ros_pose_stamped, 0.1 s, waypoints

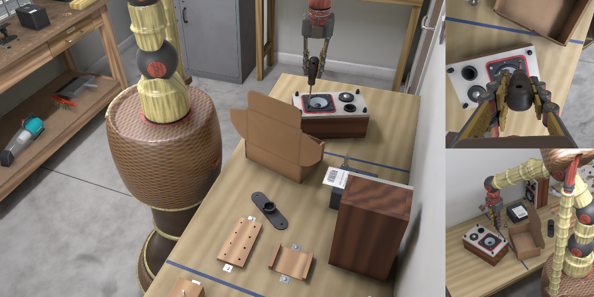R 455 244 268, -1 -2 -100, -98 -21 1, 29. Base. Camera 692 -876 935, -35 66 -66, 91 41 -7
pose: {position: {x: 0.4552, y: 0.2444, z: 0.2676}, orientation: {x: 0.778, y: -0.629, z: 0.002, w: 0.009}}
gripper: {position: 0.0290}
base: {forward: 0.0000, left: 0.0000, turn_left: 0.000}

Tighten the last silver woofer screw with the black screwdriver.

pose: {position: {x: 0.4539, y: 0.2435, z: 0.2597}, orientation: {x: 0.491, y: -0.871, z: 0.001, w: 0.004}}
gripper: {position: 0.0208}
base: {forward: 0.0006, left: 0.0008, turn_left: -0.001}
